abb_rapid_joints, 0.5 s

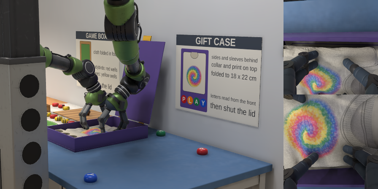R joints -31 24 37 38 -94 35, 388 73 39, -11 17 -98, 96 -25 -15, 50, tips 0 -34 146, 12 33 147, -12 33 147. L joints 1 -8 82 19 -47 154, 410 195 36, -18 -5 -98, 94 -30 -16, 50, tips 0 34 145, 12 -33 147, -12 -33 146. Torso joints 835. Base. Camera -824 -1128 454, 75 64 -16, 65 -76 0
T_ROB_R: MoveAbsJ [-30.8,23.6,37.1,37.5,-94.2,34.6], vmax, fine, tool0;
T_ROB_R: g_MoveTo 49.8;
T_ROB_R: Set_thumb [0.0,-34.1,145.9];
T_ROB_R: Set_index [11.5,32.8,146.8];
T_ROB_R: Set_middle [-11.5,32.9,146.6];
T_ROB_L: MoveAbsJ [1.1,-8.0,81.6,19.2,-47.0,153.7], vmax, fine, tool0;
T_ROB_L: g_MoveTo 49.8;
T_ROB_L: Set_thumb [0.0,33.6,145.0];
T_ROB_L: Set_index [11.5,-33.3,146.7];
T_ROB_L: Set_middle [-11.5,-33.3,146.5];
Set_torso [834.7];
Set_base [0.0,0.0,0.0];

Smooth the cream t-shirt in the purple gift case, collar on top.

T_ROB_R: MoveAbsJ [-30.6,24.9,34.3,37.4,-93.2,33.5], vmax, fine, tool0;
T_ROB_R: g_MoveTo 50.3;
T_ROB_R: Set_thumb [0.0,-34.4,145.9];
T_ROB_R: Set_index [11.5,33.2,146.9];
T_ROB_R: Set_middle [-11.5,33.1,146.6];
T_ROB_L: MoveAbsJ [1.0,-7.4,80.5,19.2,-46.5,153.7], vmax, fine, tool0;
T_ROB_L: g_MoveTo 52.0;
T_ROB_L: Set_thumb [0.0,35.8,145.4];
T_ROB_L: Set_index [11.5,-33.0,146.0];
T_ROB_L: Set_middle [-11.5,-33.2,146.9];
